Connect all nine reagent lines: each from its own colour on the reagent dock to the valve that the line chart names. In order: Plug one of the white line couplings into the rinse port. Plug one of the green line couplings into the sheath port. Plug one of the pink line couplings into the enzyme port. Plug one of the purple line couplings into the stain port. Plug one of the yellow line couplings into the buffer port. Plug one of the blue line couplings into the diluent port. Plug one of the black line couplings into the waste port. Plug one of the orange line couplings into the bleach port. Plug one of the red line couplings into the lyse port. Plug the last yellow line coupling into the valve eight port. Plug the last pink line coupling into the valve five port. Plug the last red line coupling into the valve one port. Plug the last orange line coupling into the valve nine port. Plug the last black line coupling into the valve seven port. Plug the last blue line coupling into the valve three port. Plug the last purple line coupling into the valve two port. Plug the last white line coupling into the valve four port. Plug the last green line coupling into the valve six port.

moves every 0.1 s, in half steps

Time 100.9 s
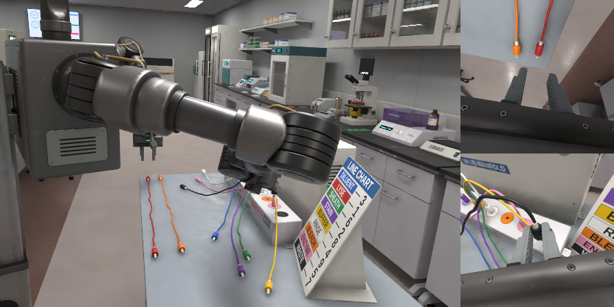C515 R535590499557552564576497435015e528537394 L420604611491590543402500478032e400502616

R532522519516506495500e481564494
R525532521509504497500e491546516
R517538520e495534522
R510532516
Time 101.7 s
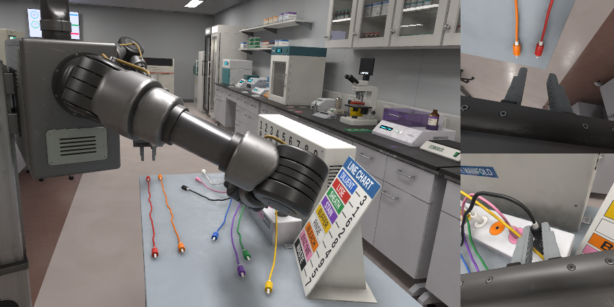C515 R542599504560546565573500432015e525549397 L420604611491590543402500478032e400502616

hold
R500508500501500498500
R498518499
R497526501
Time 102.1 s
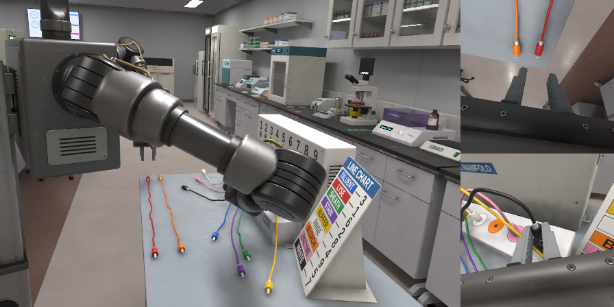C515 R542601504561545566573500432015e524551397 L420604611491590543402500478032e400502616

R497530501
R500530500
R500528500
R498534499497498503500
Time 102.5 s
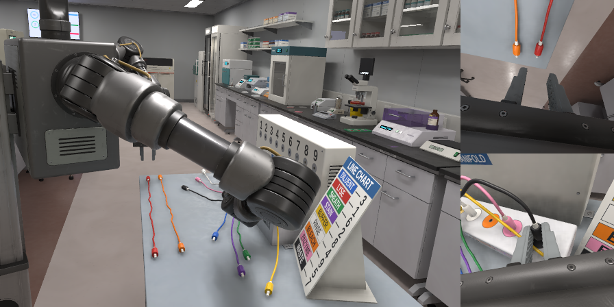C515 R542606504561544566573500432015e523555398 L420604611491590543402501478032e400502616

R498538499494498506500
R498542499491500508500
R498540499
R498542499
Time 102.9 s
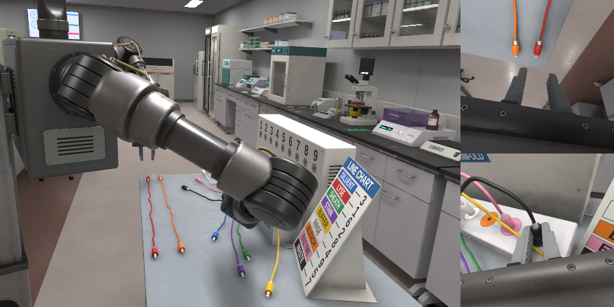C515 R542607504561544566573500432015e522556399 L419604610491590544402501478032e400502616

R498542499491498508500 L506502502499500502500
hold
hold
R498532499492498506500
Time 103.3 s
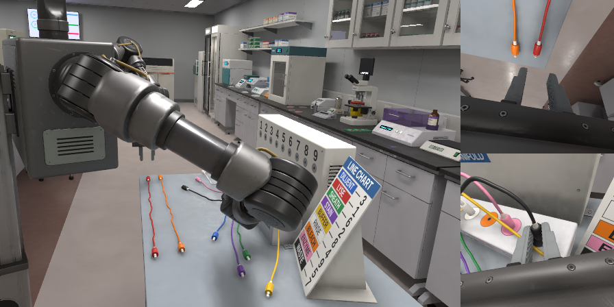C515 R542607504561544566573500432015e522556399 L419604610491590543402500478032e400502616

R498522499494498504500
R499512502
R499506502497498503500e506488502
R499500502
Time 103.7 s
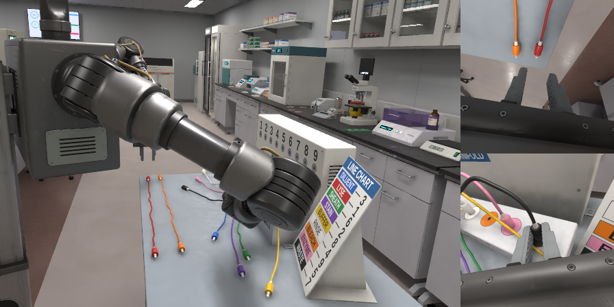C515 R542607504561545566573500432015e523555398 L420604611490590543402500478032e400502616

R499496502500500500500
R499494502
hold
hold
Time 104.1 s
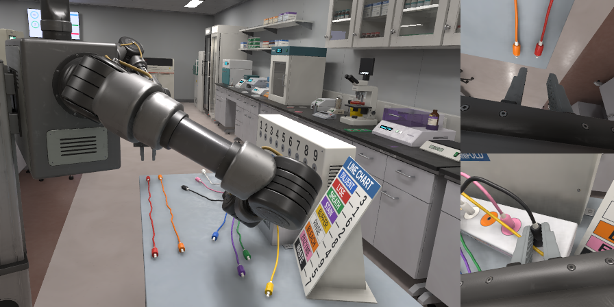C515 R542607504561545565573500432015e523555398 L420604611490590543402500478032e400502616

hold
hold
hold
hold
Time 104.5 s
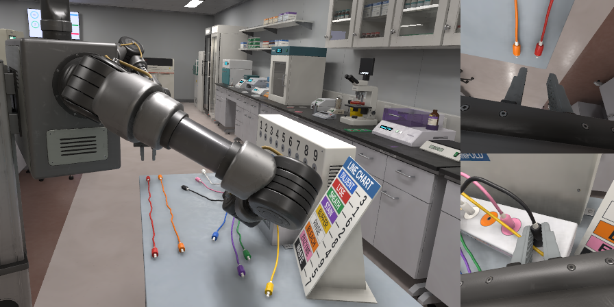C515 R542607504561546565573500432015e523555398 L420604611490590543402500478032e400502616

R498498499500500500500
hold
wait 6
R498498499500500500517
hold
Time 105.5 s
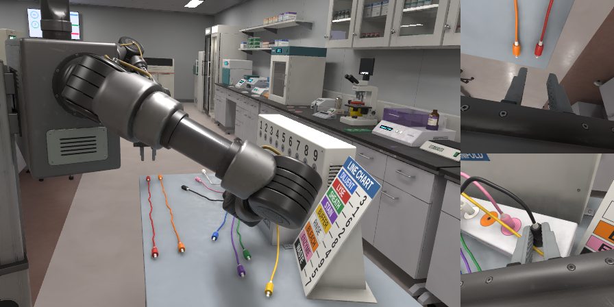C515 R542607504560546565573500432015e523554398 L420604611490590543402500478032e400502616

hold
hold
R500502500
hold
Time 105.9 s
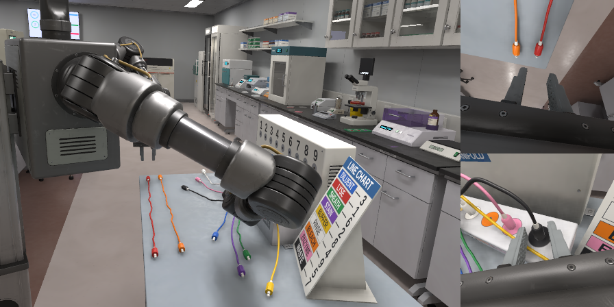C515 R542607504561546565573500432032e523554398 L420604611490590543402500478032e400502616

R500502500
hold
hold
R494494494501500498500
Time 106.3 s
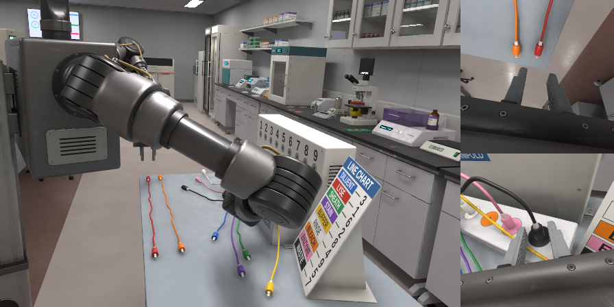C515 R542607504560546565573500432032e523554398 L420604611490590543402500478032e400502616

R488486486
R477478474
R466474464499500502500
R459474457494498506500
